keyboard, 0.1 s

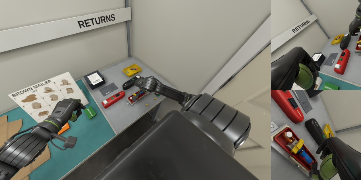R 51 543 434, 31 92 24, -65 2 76, 14, tips 17 26 107, 17 68 108, 7 43 74, -10 40 66, -21 39 59. L -252 413 215, 6 88 48, -8 48 -87, 0, tips 21 -44 80, 17 -47 124, 6 -44 74, -10 -40 66, -22 -38 60. Base. Head -39 52. Camera 593, 0 78 62, 100 0 0

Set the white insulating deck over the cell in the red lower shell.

R> r6 thumb 0 -2 0 index 0 3 0
